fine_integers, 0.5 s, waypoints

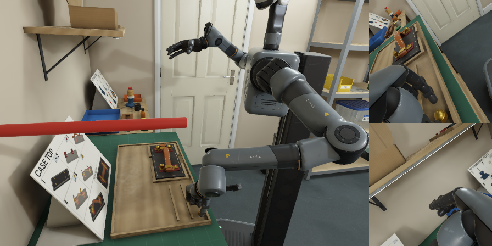R 461 -118 1329, 35 85 -40, 91 -40 -5, 96, tips 17 -13 122, 29 106 123, 6 107 125, -18 107 121. L 257 400 854, -1 -1 -100, -50 87 0, 15, tips 17 -25 124, 25 -68 125, 6 -44 75, -13 -40 67. Base. Camera 218 1036 1440, 15 -91 -38, -98 -19 5
46114,-11830,132944,-18637,-11702,-11783,9600,1684,-1269,12194,2905,10595,12350,560,10699,12462,-1797,10678,12108,25745,40037,85400,8109,-30228,101,1511,1689,-2457,12360,2545,-6828,12497,560,-4409,7456,-1309,-4010,6670,0,0,0

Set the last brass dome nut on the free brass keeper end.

46107,-11841,132945,-18637,-11703,-11785,9600,1682,-1267,12195,2905,10593,12351,560,10697,12462,-1797,10676,12109,25401,40300,84973,8129,-30296,9,1569,1691,-2387,12360,2507,-6827,12498,560,-4409,7466,-1329,-4006,6627,0,6,4
